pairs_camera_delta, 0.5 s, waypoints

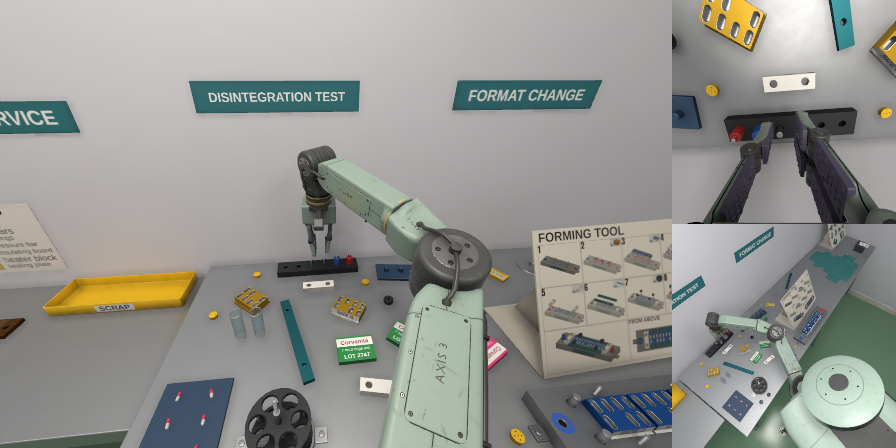R -43 63 740, 0 82 58, -100 1 -3, 24. Base. Camera 541, 0 -87 -49

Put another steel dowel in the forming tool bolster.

position x=-29 y=-13 z=+23 rotation rx=+1.0 ry=-3.1 rz=-1.7 | base forward=+0 left=+0 turn_left=+0.0
